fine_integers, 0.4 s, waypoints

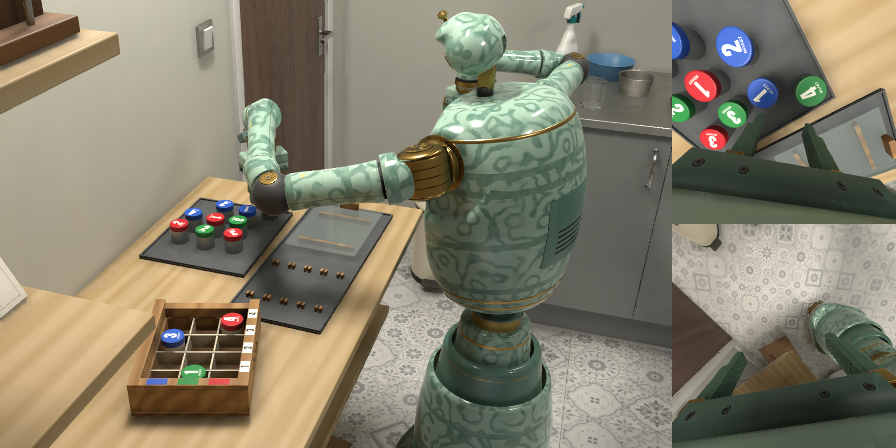R 341 -353 990, 0 0 -100, -100 8 0, 110. L 544 243 943, -1 1 -100, -42 -91 -1, 53. Base. Camera -695 1463 1820, 56 -68 -48, -77 -64 1
34101,-35310,99012,-21330,23054,-42,11000,54353,24250,94299,-30586,6726,238,5295,0,0,0

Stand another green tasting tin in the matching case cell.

34098,-35301,98978,-21321,23047,-23,11000,57390,19998,94010,-31060,4588,113,5295,24,-21,-1
